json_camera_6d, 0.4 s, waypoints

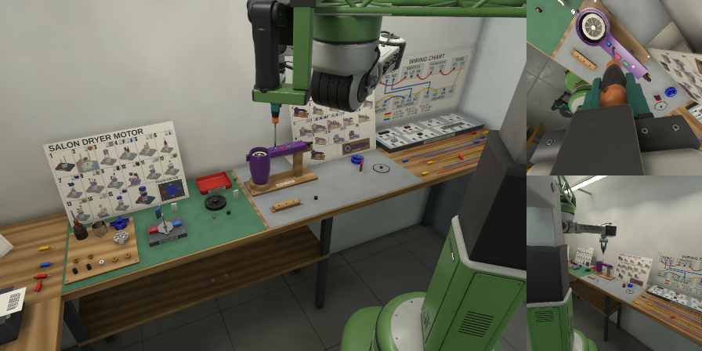R 47 -248 1205, 3 84 55, 25 -54 80, 33. Base. Camera 793, -3 -83 -55
{"arm": {"position": [0.047, -0.248, 1.205], "rotation": [-0.968, -0.110, 0.227, 0.250, -0.538, 0.805], "gripper": 0.033}, "base": [0.000, 0.000, 0.000]}

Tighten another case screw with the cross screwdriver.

{"arm": {"position": [0.046, -0.250, 1.209], "rotation": [-0.754, 0.386, -0.532, -0.656, -0.402, 0.639], "gripper": 0.024}, "base": [0.000, 0.000, 0.000]}
